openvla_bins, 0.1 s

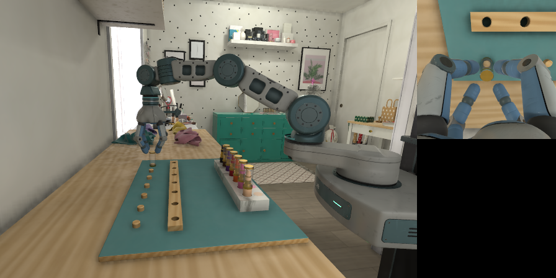R -212 33 825, -2 98 20, -59 15 -80, 38, tips 0 -28 157, 29 0 158, 0 29 158, -29 0 157. Base. Camera 282, 2 -98 -20

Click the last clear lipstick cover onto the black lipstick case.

128 133 128 128 128 128 52 128 131 128 123 128 128 128 123 128 132 128 128 128 128 128
